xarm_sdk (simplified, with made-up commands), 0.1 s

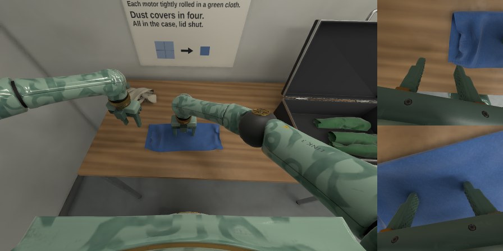R 506 23 17, 1 0 -100, 0 -100 0, 77. L 482 240 137, -1 0 -100, -19 -98 0, 50. Base. Head 0 54. Camera 119 0 626, 58 0 -81, 0 -100 0
right.set_servo_cartesian([505.5, 22.7, 17.2, -179.7, -0.4, -0.1])
right.set_gripper_position(594)
left.set_servo_cartesian([481.8, 240.1, 137.3, -180.0, 0.4, -11.1])
left.set_gripper_position(385)
base.move(0.0, 0.0, 0.0)
head.move(0.1, 54.4)

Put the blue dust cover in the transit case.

right.set_servo_cartesian([505.6, 22.8, 14.4, -179.7, -0.4, -0.1])
left.set_servo_cartesian([481.8, 240.1, 137.3, -180.1, 0.5, -11.0])
base.move(-0.1, 0.0, 0.0)
